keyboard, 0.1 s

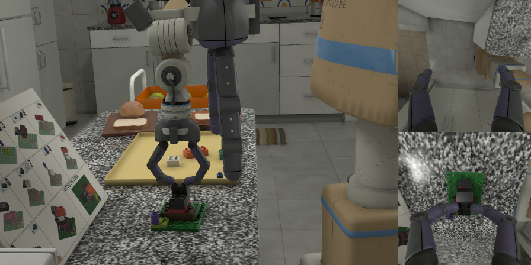R -57 403 1077, -1 100 0, 99 1 -16, 19, tips 0 -19 130, 0 17 130. L 18 149 520, 0 100 0, -6 0 100, 126, tips 0 75 146, 0 -74 147. Base. Camera 473, -1 26 97, 100 4 0

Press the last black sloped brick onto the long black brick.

R> x2 thumb 0 -7 3 index 0 11 4
